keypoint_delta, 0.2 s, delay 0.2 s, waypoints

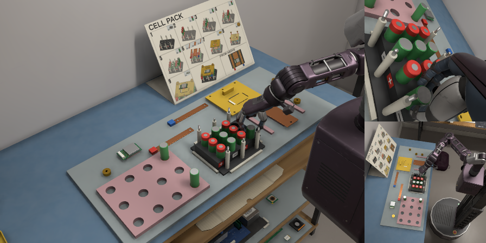R 176 767 863, -2 100 -1, -98 -1 18, 28, tips 12 20 104, 21 60 105, 6 60 105, -9 36 47, -18 35 43. Base. Camera 1708, -3 65 76, 100 4 0

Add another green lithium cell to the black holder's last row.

R500495501506500498493500500t500497500i500502500m500503500r500498505l501498506 B500500500
